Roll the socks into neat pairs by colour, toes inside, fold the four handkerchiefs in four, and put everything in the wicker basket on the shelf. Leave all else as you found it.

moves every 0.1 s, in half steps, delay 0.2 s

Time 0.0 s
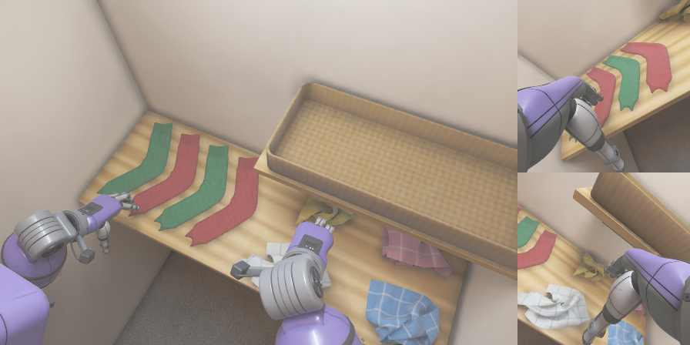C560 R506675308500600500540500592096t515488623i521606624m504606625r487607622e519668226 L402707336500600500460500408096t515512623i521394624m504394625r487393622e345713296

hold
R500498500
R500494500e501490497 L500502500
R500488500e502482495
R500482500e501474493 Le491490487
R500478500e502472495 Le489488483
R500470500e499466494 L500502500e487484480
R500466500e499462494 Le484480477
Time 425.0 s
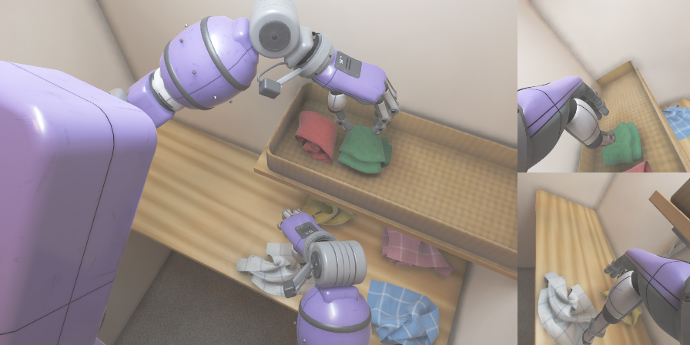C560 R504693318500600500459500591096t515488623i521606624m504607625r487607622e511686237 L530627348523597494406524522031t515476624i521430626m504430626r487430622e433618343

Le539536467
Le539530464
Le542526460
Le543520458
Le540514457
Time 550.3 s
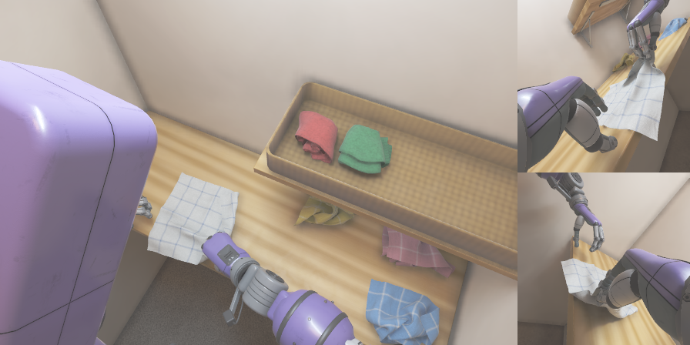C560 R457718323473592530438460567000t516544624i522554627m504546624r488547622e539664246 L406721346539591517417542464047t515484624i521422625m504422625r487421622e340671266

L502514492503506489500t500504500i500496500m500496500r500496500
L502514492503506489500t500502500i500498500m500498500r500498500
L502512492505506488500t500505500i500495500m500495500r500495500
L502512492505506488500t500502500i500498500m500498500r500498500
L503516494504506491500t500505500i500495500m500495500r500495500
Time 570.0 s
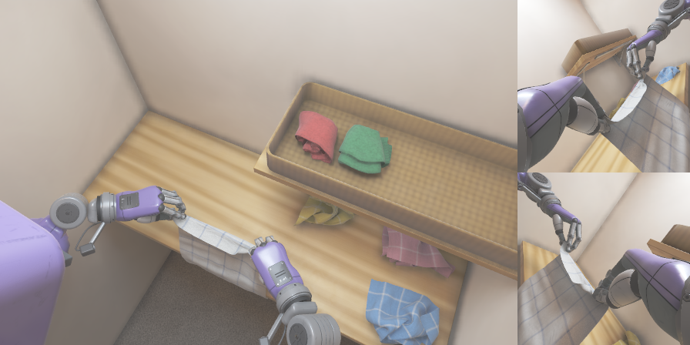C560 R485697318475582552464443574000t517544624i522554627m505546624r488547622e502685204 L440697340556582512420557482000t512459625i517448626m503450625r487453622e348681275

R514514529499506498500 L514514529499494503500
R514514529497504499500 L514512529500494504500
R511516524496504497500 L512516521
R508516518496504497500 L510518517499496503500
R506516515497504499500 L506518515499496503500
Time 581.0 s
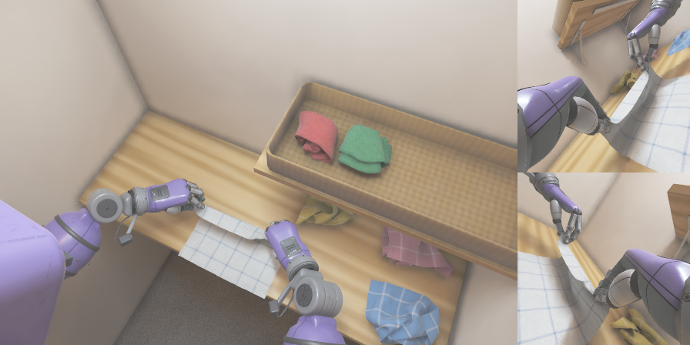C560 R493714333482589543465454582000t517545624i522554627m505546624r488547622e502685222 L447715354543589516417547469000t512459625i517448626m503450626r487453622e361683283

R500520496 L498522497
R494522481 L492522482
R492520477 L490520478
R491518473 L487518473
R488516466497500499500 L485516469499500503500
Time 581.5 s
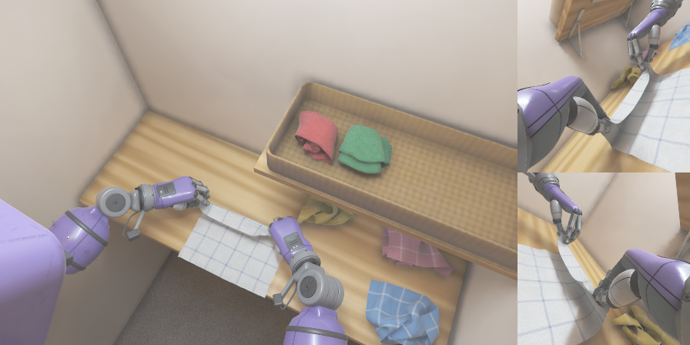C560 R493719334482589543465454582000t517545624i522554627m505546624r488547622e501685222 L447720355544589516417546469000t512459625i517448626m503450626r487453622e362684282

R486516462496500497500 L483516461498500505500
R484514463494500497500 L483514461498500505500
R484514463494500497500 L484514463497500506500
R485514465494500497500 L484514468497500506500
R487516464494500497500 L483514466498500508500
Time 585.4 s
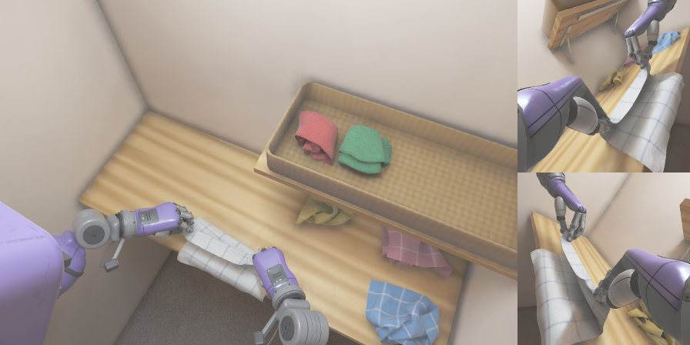C560 R487714319484590540465457583000t517545624i522554627m505546624r488547622e501686209 L441714340540590515416543468000t512459625i517448626m503449626r487453622e352683273

R526476559508502502500 L523476558503500494500
R525478557508500502500 L523478558503500494500
R521484546 L519486547
R517492534503500501500 L515494535503498496500
R513498527 L511498528
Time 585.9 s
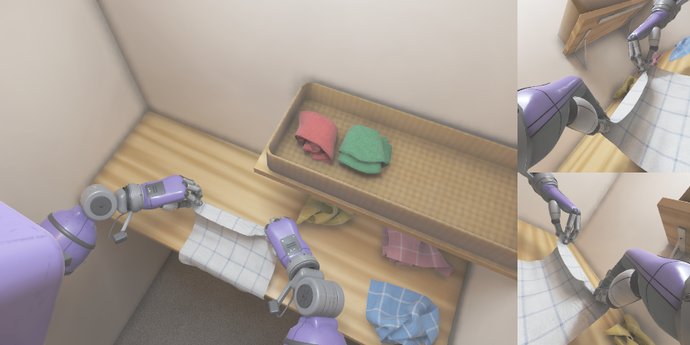C560 R493707332481587545466451580000t517545624i522554627m505546624r488547622e502685220 L446707353546587517418549469000t512459625i517448626m503449626r487453622e359683282

R511498528503502501500 L510500526
R511498528 L511498528502500499500
R512500525 L510500526
R508506514 L506506515
R502514503 L501514502498500501500
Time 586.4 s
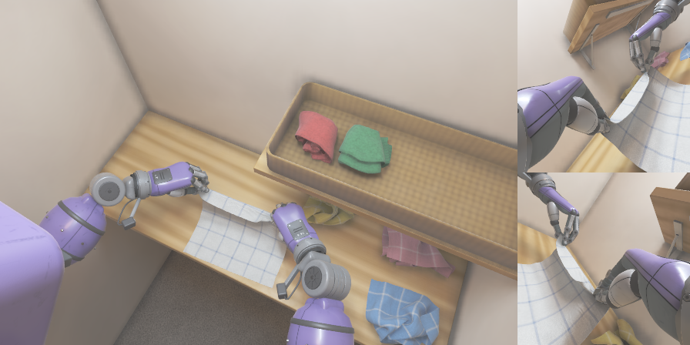C560 R496706341481586547466449579000t517545624i522554627m505546624r488547622e503683228 L450706361547586518419551470000t512459625i517448626m503449626r487453622e365682288

R498518497497500499500 L497518495
R496518493 L496516493499500503500
R494512485 L493514488
R492510477 L491508480
R491504475 L488506475
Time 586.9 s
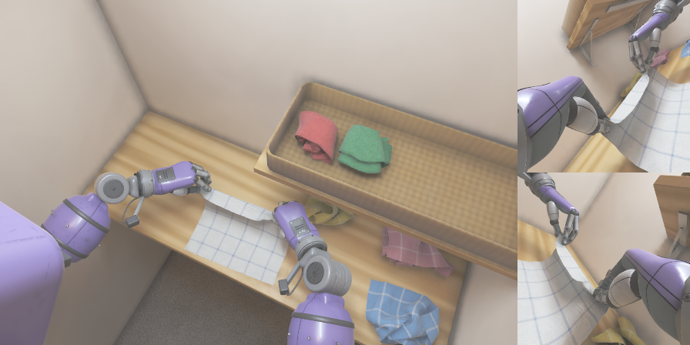C560 R496709341481587546466450580000t517545624i522554627m505546624r488547622e503683229 L450710361547587518419550469000t512459625i517448626m503449626r487453622e365682288

R491506475 L488504475
R496502484 L491504484
R499502494
hold
hold
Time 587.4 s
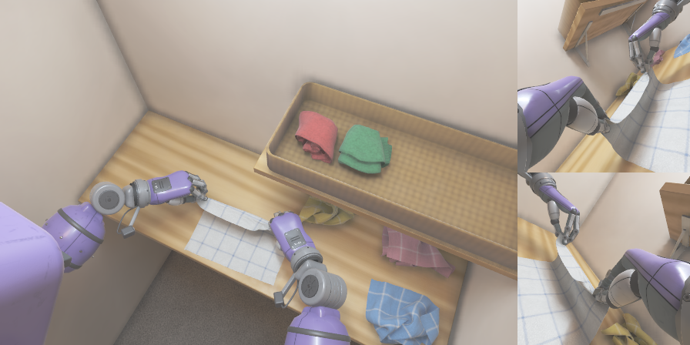C560 R494711336481587546466450580000t517545624i522554627m505546624r488547622e502685223 L448711356546587518419550469000t512459625i517448626m503449626r487453622e362683283

hold
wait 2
R497506490497500499500 L497506490499500503500
R496512481 L494514481
R493518476496500497500 L491518473497500504500
R495518475496500497500 L491518473498500505500
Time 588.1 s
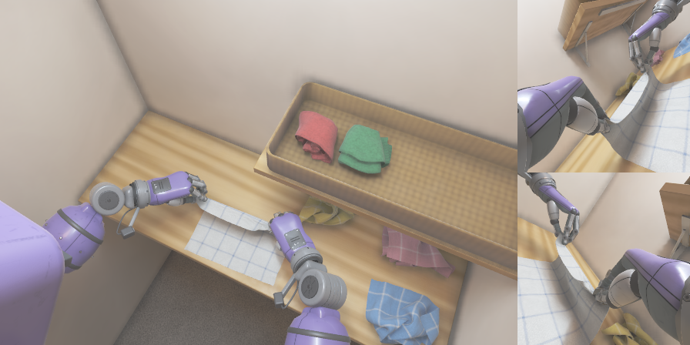C560 R494711335482587546466451580000t517545624i522554627m505546624r488547622e502685222 L447712355546587517418549469000t512459625i517448626m503449626r487453622e361683283

R492520474495500498500 L491520473498500505500
R493524472495500498500 L491524471498500505500
R492526470495500498500 L491524471498500505500
R493526472495500498500 L491524471497500504500
R496516481 L494516481
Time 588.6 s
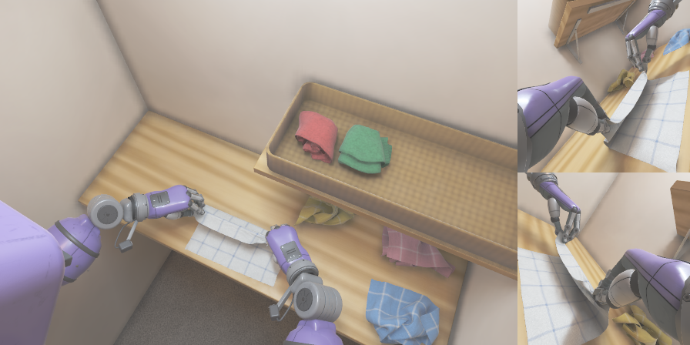C560 R492717328483589542465455582000t517545624i522554627m505546624r488547622e501686216 L445718348542589516416545469000t512459625i517448626m503449626r487453622e358684277

hold
hold
hold
hold
R497508490496500497500 L496508493500500504500
R494516481 L495516482499500507500
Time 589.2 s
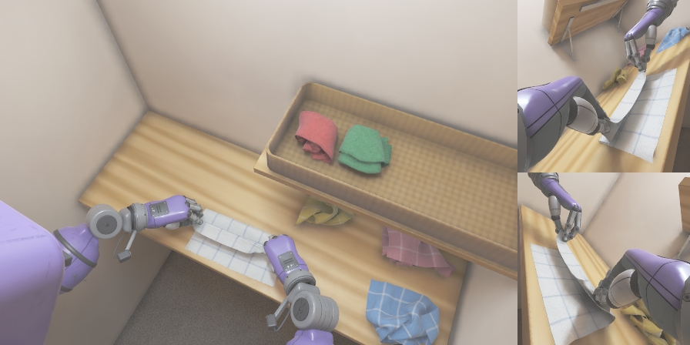C560 R491720325483590540465456583000t517545624i522554627m505546624r488547622e500686213 L444720344541590515416544468000t512459625i517448626m503449626r487453622e357685275

R490522474494500497500 L492520474498500508500
R491522473494500497500 L491520475497500506500
R492520477494500497500 L491520480497500506500
R494522481492500498500 L493522483497500506500
R495522482492500498500 L494520485498500508500
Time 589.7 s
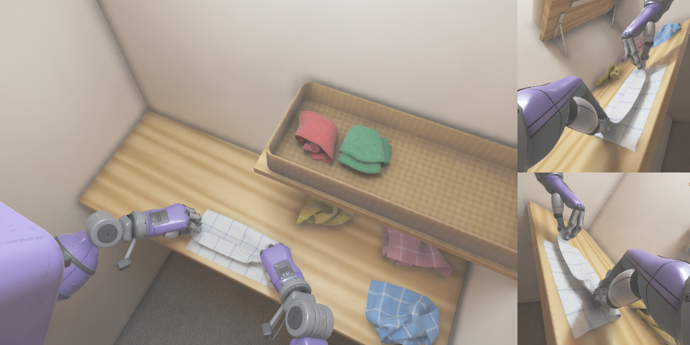C560 R489724320485592537464461585000t517545624i522554627m505547624r488547622e499687210 L443724339537592514414539468000t512459625i517448626m503449626r487453622e355685272

R496520484494500497500 L494518485498500508500
R498514488 L497512490
hold
hold
hold
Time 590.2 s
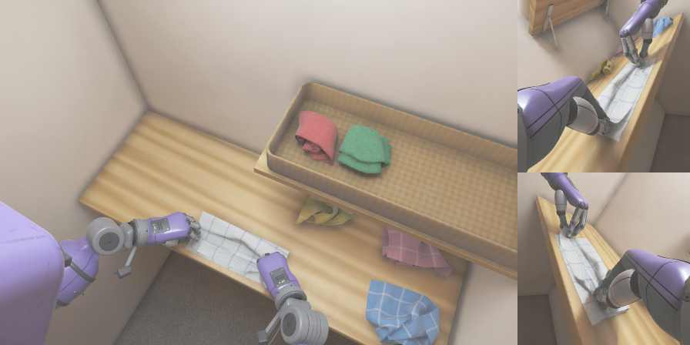C560 R488729316487594532464465586000t517545624i522554627m505547624r488547622e498687207 L441728336532594512412534467000t512459625i517448626m503449626r487453622e355685270

hold
R509484511503494501500e508498514 L502486512501504497500e504498511
R514470524505488502500 L508470526502510492500e505494529
R518460531507484505500 L512462534504514491500
R518462531507484505500 L512462537502516492500
R520460535507482505500 L514462538502520492500
R520460539506478503500 L515462542502524492500
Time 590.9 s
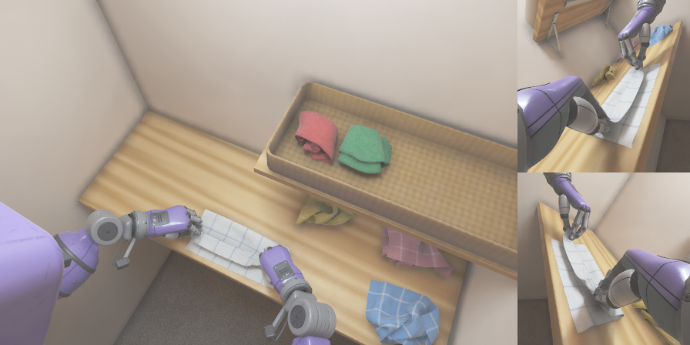C560 R489724320483593534459462583000t517545624i522554627m505547624r488547622e501686211 L443724340536592511412538473000t512459625i517448626m503449626r487453622e356685274

R522462543506476503500 L516464544501524493500
R519464542506474503500 L517464546501524493500
R516474537505476504500 L515474540501524493500
R515484531505478504500 L511484533501522493500
R513492527505480504500 L510492526500520496500
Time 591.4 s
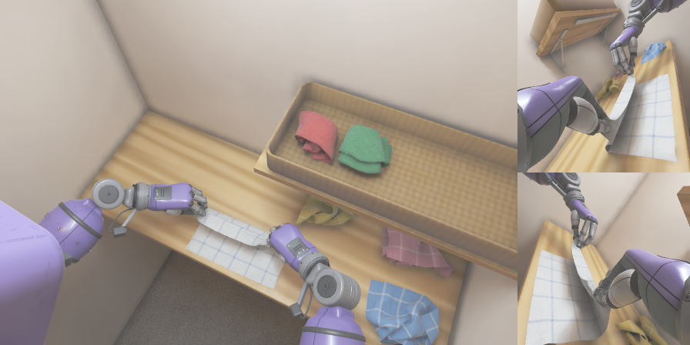C560 R494715329474590535446456571000t517545624i522554627m505546624r488547622e508681225 L447715349544590505411544490000t512459625i517448626m503449626r487453622e361680289

R514492524505480504500 L510492526500520496500
R512492525502480503500 L510492526500520496500
R510494522502482503500 L508494523500518496500
R503498505503484501500 L502498503501516497500
R494502485500488500500 L491502484500512500500
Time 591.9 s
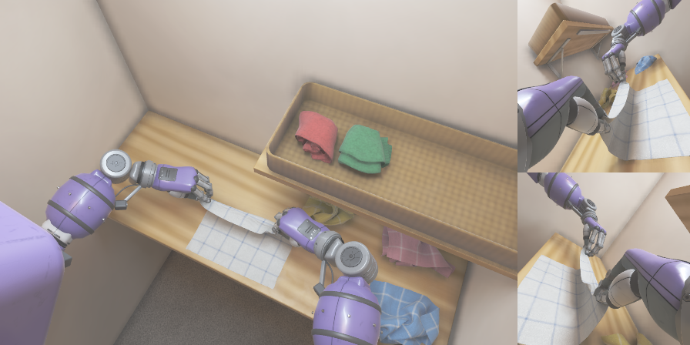C560 R497711337463587532434451558000t516545624i522554627m505546624r488547622e510673242 L450712357549587495413549508000t512459625i517448626m503449626r487453622e373674302

R489508472499492498500 L487508473501508502500
R489512472499494498500 L487512473501506502500
R490516474499494498500 L491516475499504503500
R489516476499494498500 L491516475499504503500
R488520475 L490518474
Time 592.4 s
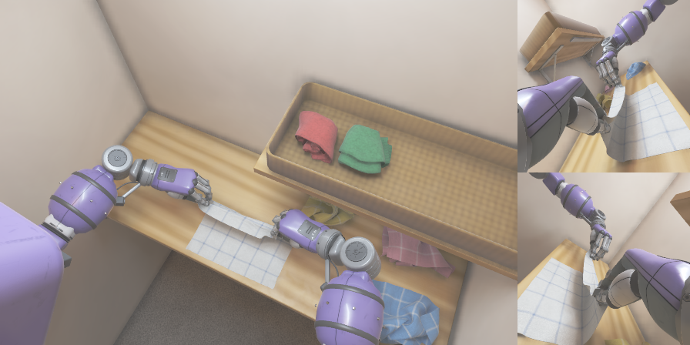C560 R495713333461587530430451552000t516545624i522554627m505546624r488547622e510674241 L449713353548587492414549515000t512459625i517448626m503449626r487453622e371675301

R489522472499498498500 L487522473501502502500
R488526470497500499500 L487526473
R490524474497500499500 L488524475499500503500
R489524476498500497500 L490524474500500504500
R490520478498500497500 L491520475
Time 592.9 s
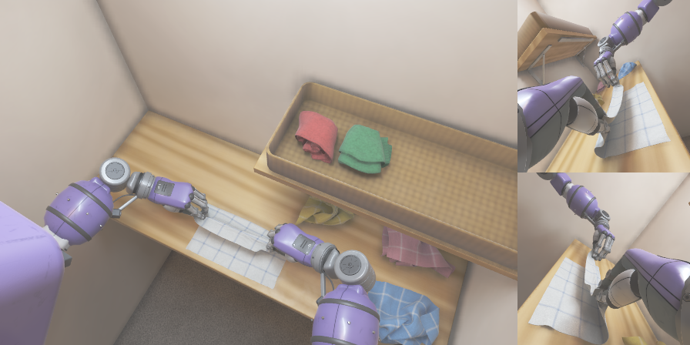C560 R492718326462588528428453550000t516545624i522554627m505546624r488547622e509677235 L446718347547588491414548517000t512459625i517448626m503449626r487453622e368677296

R490520478498500497500 L490520478500500504500
R490520478498500497500 L490520478500500504500
R491520480497500495500 L492520482501500506500
R492520482495500496500 L494520481
R493520483 L493518483500502504500
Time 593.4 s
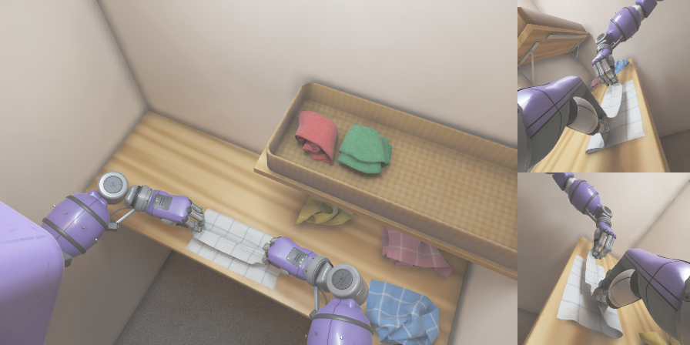C560 R490723320464590526427456552000t516545624i522554627m505546624r488547622e508680229 L443724341543590491412544517000t512459625i517448626m503449626r487453622e364680292

R493520483498500497500 L493520483500502504500
L497512490502500503500
hold
hold
R500500500 L498500501
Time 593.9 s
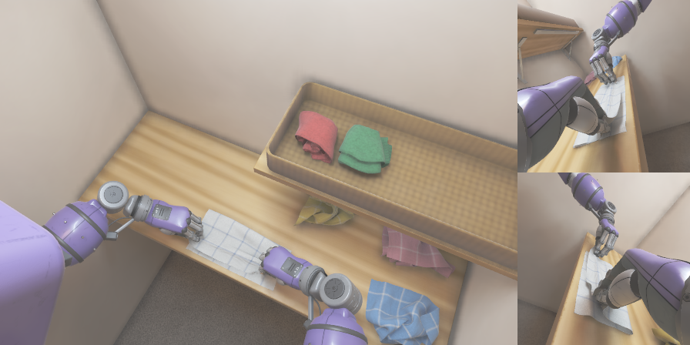C560 R488728316467591524425460553000t516545624i522554627m505546624r488547622e507681225 L442728337540591492410541518000t512459625i517448626m503449626r487453622e362681288

hold
hold
hold
L498500501
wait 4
R502500499498500497500t505537477i496472486m500491494 L498500501500500504500t505477491i503515494m502506496r500499500
R502498499494500494500t502523489i497482492m500497497r500502500 L497500499502500508500t504486495i503510497m501504498r500497500
R503498498493500492500t499499499i499500499m499508501r500507499 L497498499503500510500t503501498i502498499m501495499r500490500
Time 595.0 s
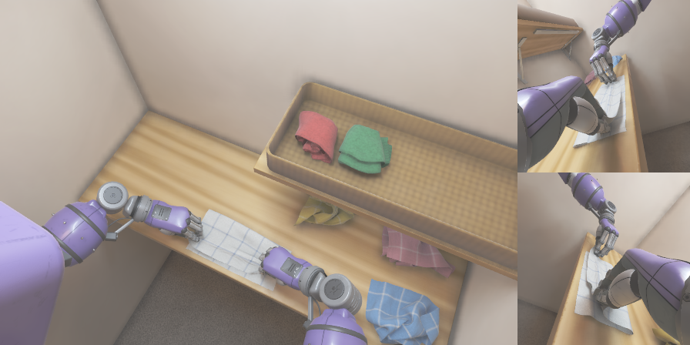C560 R488728316467591524425459553000t516545624i522554627m505546624r488547622e507681225 L441728337540591492410541518000t512459625i517448626m503449626r487453622e362681289

R503498498493500492500t498496501i498499499m499506501r500506500 L497498499501500511500t501500499i499499500m500498500r500495500
R503500498495500491500t497488501i495504498m499511501r500508500 L497498502501500511500t501506499i500491500m500492500r500492500
R502498499494500490500t498491502i496500498m499507501r500504500 L498498501501500511500t501504500i500497499m500497500r500498500
R502498499490500487500t499489500i498506498m500511500r500508500 L498498501502500512500t501508500i500492498m500493500r500493500
R502498499489500485500t500497500i500503500m500503500r500503500 L498498501504500519500t500503500i500498499m500498500r500497500
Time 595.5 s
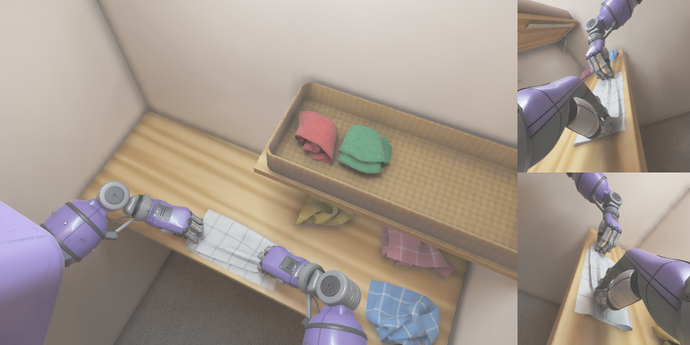C560 R489728316474595519423468555002t515539624i521556625m504556625r488555622e509680225 L440728337531595494407532518002t515461624i521444626m504444625r487445622e361679290

R502498499488500484500t500494500i501507501m501506500r500508500 L498498501505500520500t500507500i500494500m500494500r500492500
R502498499487500482500t500498500i501504501m500501500r500504500 L497498499505500520500t500503500i500498501m500497500r500496500
R503496498489500485500t500493500i500508500m500507500r500509500 L496496500503500517500t500508500i500493501m500492500r500492500
R505496497492500491500t500498500i500502500m500501500r500502500 L496494500502500512500t500502500i500498500m500497500r500498500
R504496495493500492500t500494500i500506500m500506500r500506500 L496496500501500511500t500507500i500493500m500493500r500493500
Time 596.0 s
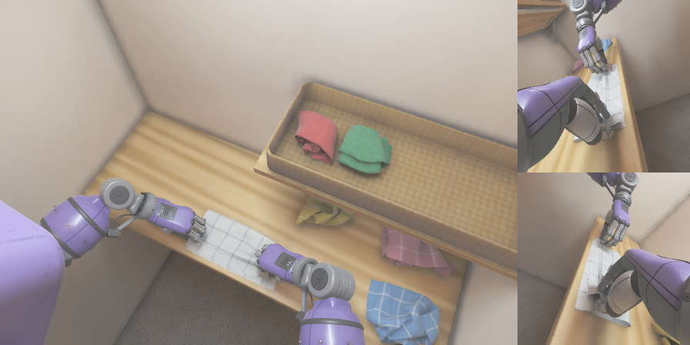C560 R490728315488599510419485557017t515531625i521563625m504563625r488564622e512678227 L439728337516599497403516519016t515469624i521437625m504438625r487437622e360677293

R503494496493500492500t501498500i500502500m500501500r500501500 L494496501502500508500t500502500i500498500m500498500r500498500
R503486498t501493500i500507500m500507500r500507500 L495486503501500506500t500507500i500493500m500493500r500493500
R503478498t500498500i500501500m500501500r500501500 L497476502t500502500i500498500m500498500r500498500
R503472498t500495500i500504500m500505500r500505500 L498470501t500505500i500495500m500495500r500495500
R502470499t500498500m500502500r500502500 L497472499t500502500i500498500m500498500r500498500
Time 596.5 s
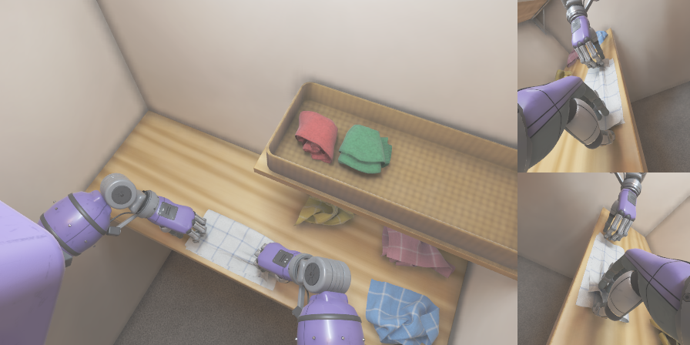C560 R491726314494600505419492558029t515525625i521569625m504569625r487569622e513677228 L438726337508600498402509519029t515475624i521431625m504431625r487431622e359676294

R502470499t500497500i500504500m500503500r500503500 L496472500t500503500i500497500m500497500r500497500
R501474497t500498500i500502500m500502500r500502500 L497474499
R501484497 L498482501
hold
R500500500
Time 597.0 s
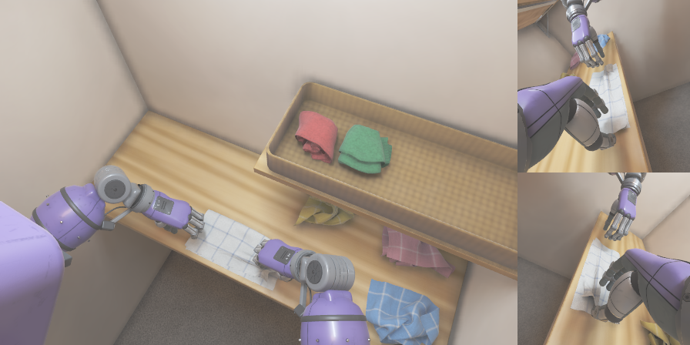C560 R492719314494600505419492558038t515520625i521574625m504573625r487574622e515676227 L437719338508600498402508519038t515479624i521426625m504426625r487426622e357675296

hold
hold
hold
L502500499
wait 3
R498502505500512500500m500499500r500499500 L488496502500498496500t500501500i500499500r500499500
R495504512500524500500t500501500m500499500 L477494504499496494500t500502500m500499500
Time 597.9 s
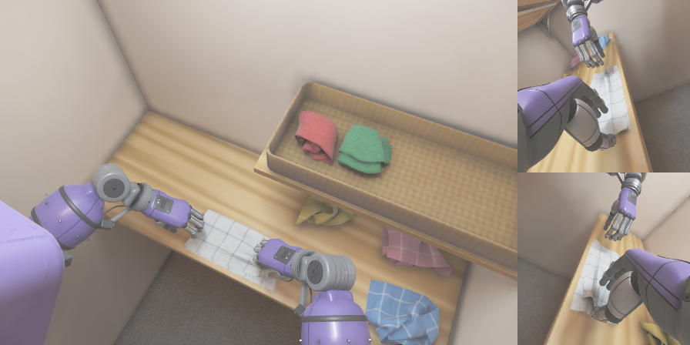C560 R492718314493600505419492558039t515520625i521574625m504574625r487575622e515676227 L437718337508600498402508519039t515480624i521426625m504426625r487425622e357674296

R492504514500532500500i500499500 L468492504500494491500i500499500
R493504513499534498500i500498500m500499500r500499500 L468490504500494491500t500502500i500498500m500498500r500499500
R495504512499534498500t500505499m500499500r500499500 L468490504499494489500
R496504514502532499500t500501500m500498500r500498500 L471490505498496492500t500502500m500498500r500498500
R494506515502532499500t500505499i500498500 L471490505498494492500
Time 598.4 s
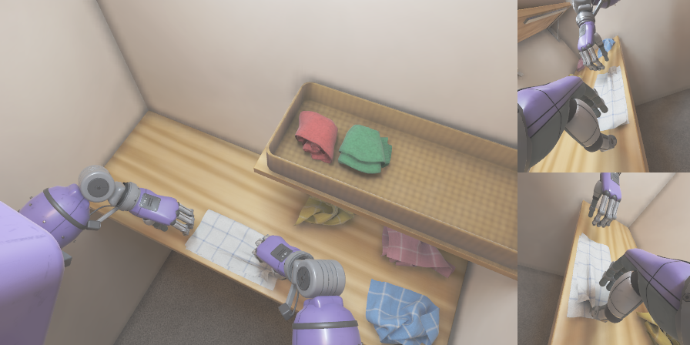C560 R491719316495600505434493575037t515521625i521573625m504573625r487574622e513678225 L431716338514599498402515515042t515482624i521424625m504424625r487424622e352674293

R492506514500532500500t500499500i500499500 L470492503498494492500i500499500r500498500
R492504514499532498500t500504500i500498500m500499500 L468492504500494491500m500499500
R493504513499532498500t500499500i500501500r500499500 L470492503500496491500
R495510507500530500500t500504500i500498500m500499500 L480494502
R495516503500530500500t500499500i501500500 L494498501499498498500
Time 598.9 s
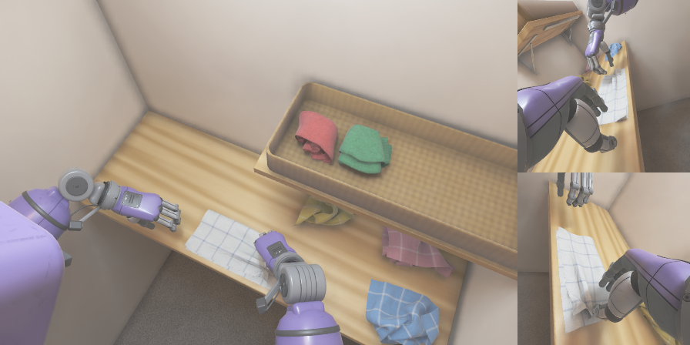C560 R489720320498600507458493590031t515525624i521570625m504571625r487572622e508681223 L424714339522597498403522510045t514483624i521423625m504422625r487422622e345673289

R496518500502530499500t500499500i500499500
R495518498502530499500
R495520498500530500500
R493516499500526500500
R496514500500516500500
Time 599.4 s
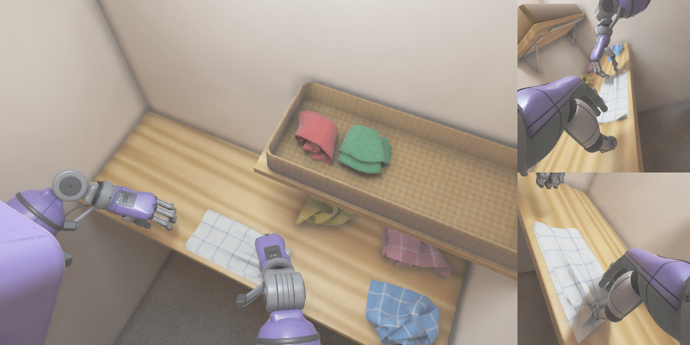C560 R488725321499600507486493599031t515524624i521570625m504570625r487571622e497687220 L422713340524597498403524509046t514483624i521423625m504422625r487422622e343672288

R498512501
R500512500499502498500
R500512500
R500512500
R502510499t500497500i500502500m500502500r500502500
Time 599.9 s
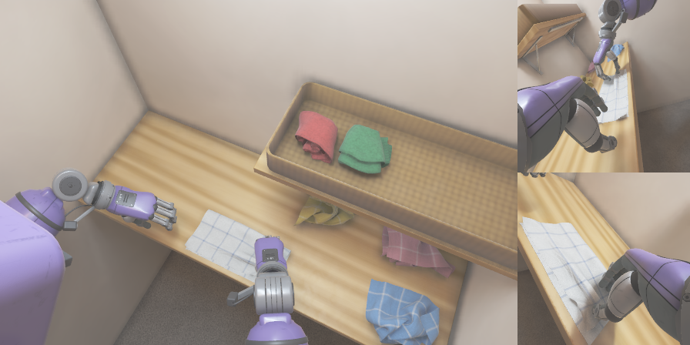C560 R487728321500600507494493600031t515524624i521570625m504570625r487571622e494688219 L422713340524597498403524509046t514483624i521423625m504422625r487422622e343672288

R501506497
R500504496t500497500i500503500m500503500r500503500
R500500496t500497500i500503500m500503500r500503500
R501500493t500497500i500503500m500503500
R501500493t500495500i500504500m500504500r500504500
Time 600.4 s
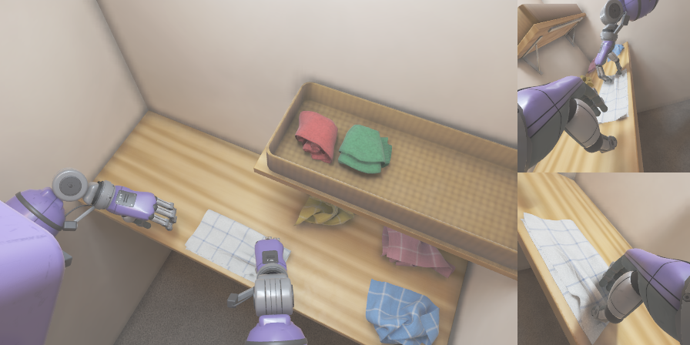C560 R487730320500600507493493600036t515521624i521572625m504573625r487573622e494688219 L422713340524597498403524509046t514483624i521423625m504422625r487422622e343672288

R501500493t500497500m500502500r500502500
R502500495t500494500i500505500m500505500r500505500
R501500493t500497500i500502500m500502500r500502500
R501500493t500494500i500506500m500506500r500506500
R501500493t501497500i500502500m500502500r500502500
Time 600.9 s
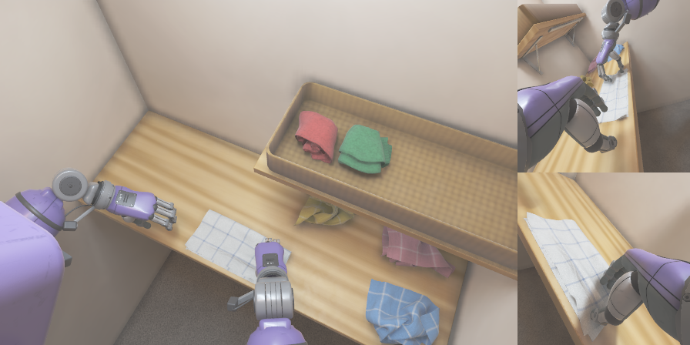C560 R487729318500600507493493600049t515515624i521579625m504579625r487579622e494688217 L422713340524597498403524509046t514483624i521423625m504422625r487422622e343672288

R502500495t501492500i500506500m500506500r500506500
R502500495
R500502496t500496500i500504500r500504500
R499500498t499500500i500501500r500501500
R500490500500496500500t500501500
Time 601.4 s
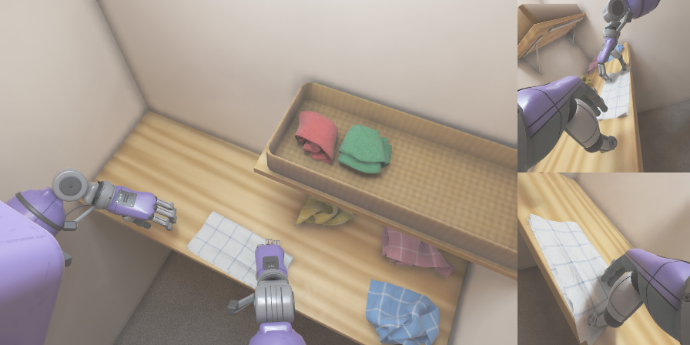C560 R488729317500600507493493600062t515508624i521585625m504585625r487585622e494688216 L422713340524597498403524509046t514483624i521423625m504422625r487422622e343672288

R501478502500492500500
R503470501500492500500
R503470501500492500500t500501500m500499500
R503470501500492500500
R503474501500492500500
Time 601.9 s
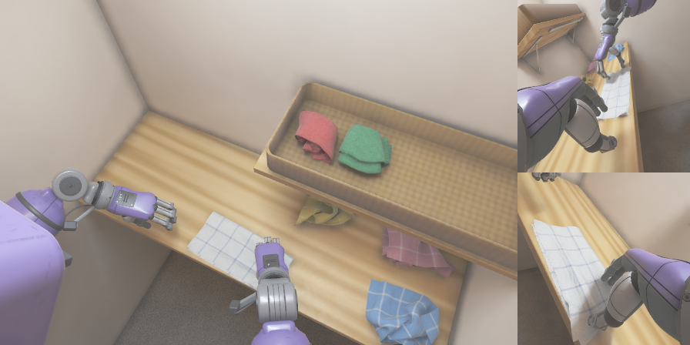C560 R488725317500600507489493599062t515508624i521585625m504585625r487586622e496688216 L422713340524597498403524509046t514483624i521423625m504422625r487422622e343672288

R501484502
hold
R500498500
hold
R498500501500498500500i500499500r500499500
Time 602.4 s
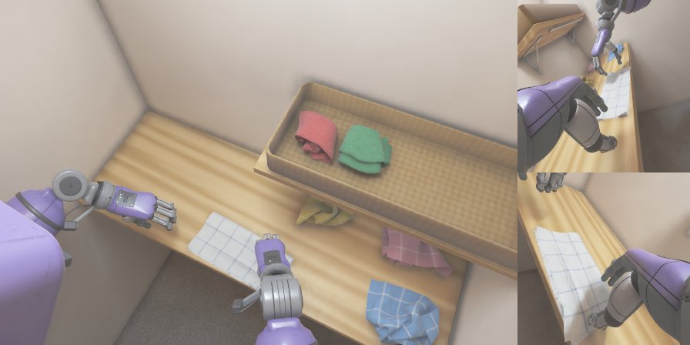C560 R488721317500600507485493599061t515509624i521585625m504584625r487586622e499686217 L422713340524597498403524509046t514483624i521423625m504422625r487422622e343672288

R490500506500486500500
R481500511500474500500t500501500
R477500515498468501500i500499500m500499500r500499500
R475502516498466501500m501500500r500499500
R475500516497466499500t500501500i500499500m500499500
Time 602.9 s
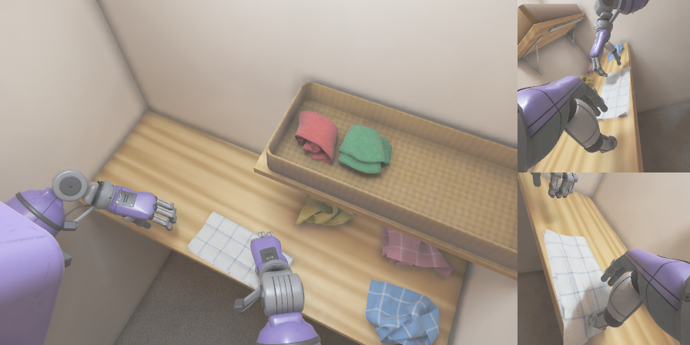C560 R486721318499600507473493596060t515509624i521584625m504584625r487585622e501685219 L422713340524597498403524509046t514483624i521423625m504422625r487422622e343672288

R476500514499466498500r500499500
R474498515500464500500t500506500i500497500m500498500r500499500
R474500515498466501500t500501500i500499500m500499500r500498500
R476504514498468501500t500505500i500497500m500498500r500499500
R479508512498468501500t499500500i500499500m500499500r500499500
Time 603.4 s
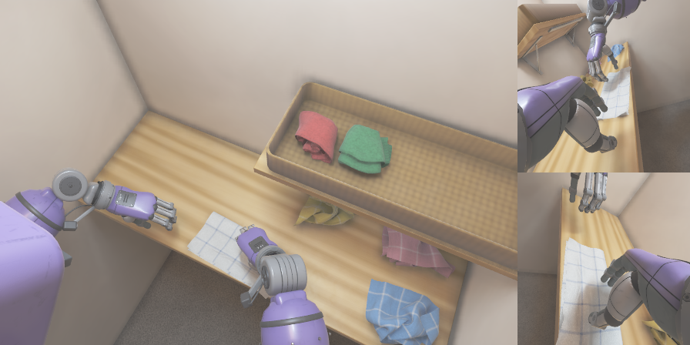C560 R479721323498600505443495582054t515513624i521582625m504583625r487583622e506681230 L422713340524597498403524509046t514483624i521423625m504422625r487422622e343672288

R484512512499470498500t500499500
R484510512499470498500t500499500m500499500r500499500
R482510513500470500500
R482510513500470500500r500499500
R482512513499470498500m500499500r500499500
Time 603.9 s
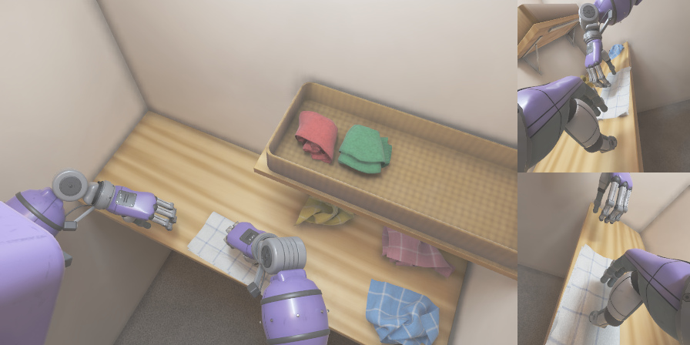C560 R474723326497600503423496563053t515513624i521581625m504581625r487582622e505678239 L422713340524597498403524509046t514483624i521423625m504422625r487422622e343672288

R484512512499472498500
R491512508
R497514502498494501500
R500516500
R500516500500500500500
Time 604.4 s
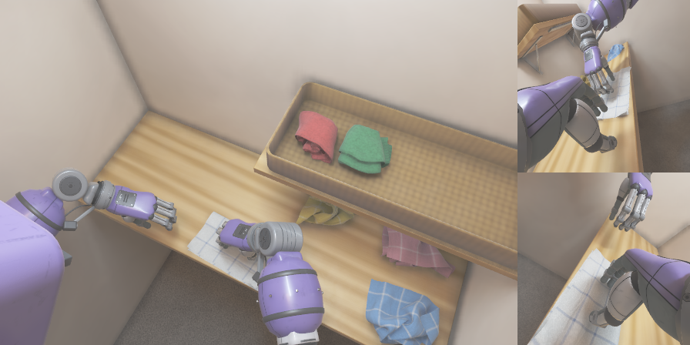C560 R470726328498600502412497548053t515513624i521581625m504581625r488581622e503676246 L422713340524597498403524509046t514483624i521423625m504422625r487422622e343672288

R500516500
R500514500
R500510500
hold
hold
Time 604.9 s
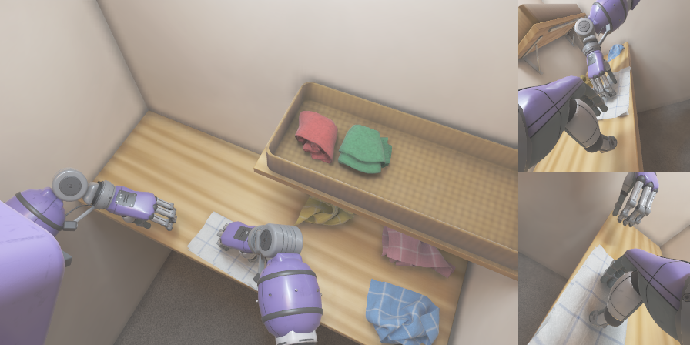C560 R470730328498600502412497548053t515513624i521581625m504581625r488581622e502676246 L422713340524597498403524509046t514483624i521423625m504422625r487422622e343672288

Rt500502500i500499500r500495500
Rt500508500i500496500m500497500r500494500
Rt501515498i500492499m500495499
Rt501518498i500490499m500494499r500497500
Rt501516497i500490499m500494499r500496500
Ri500493499m500494499r500494500
Rt500507498i500494499m500494499r500494500
